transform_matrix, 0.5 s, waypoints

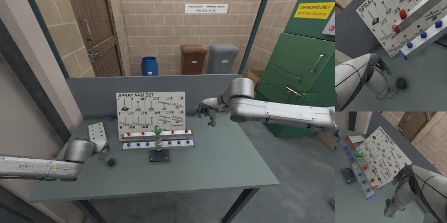R 626 -210 244, 1 1 -100, 88 47 1, 29, tips 15 19 122, 17 81 123, 7 47 80, -11 43 71. L 586 281 58, -1 0 -100, -100 -1 1, 29, tips 14 -20 134, 16 -82 136, 7 -47 80, -11 -43 71. Base. Head -4 37. Camera 143 -5 672, 80 -5 -60, -6 -100 0
right matrix: -0.471 0.882 0.006 0.626 0.882 0.471 0.007 -0.210 0.003 0.009 -1.000 0.244; gripper: 0.029; thumb: 0.015 0.019 0.122; index: 0.017 0.081 0.123; middle: 0.007 0.047 0.080; ring: -0.011 0.043 0.071
left matrix: 0.006 -1.000 -0.006 0.586 -1.000 -0.006 0.001 0.281 -0.001 0.006 -1.000 0.058; gripper: 0.029; thumb: 0.014 -0.020 0.134; index: 0.016 -0.082 0.136; middle: 0.007 -0.047 0.080; ring: -0.011 -0.043 0.071
base: 0.000 0.000 0.000
head: -0.061 0.639

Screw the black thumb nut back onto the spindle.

right matrix: -0.471 0.882 0.006 0.626 0.882 0.471 0.007 -0.209 0.003 0.008 -1.000 0.243; middle: 0.007 0.047 0.079
left matrix: -0.003 -1.000 0.004 0.590 -1.000 0.003 0.000 0.270 0.000 -0.004 -1.000 0.016; gripper: 0.028; middle: 0.007 -0.047 0.079
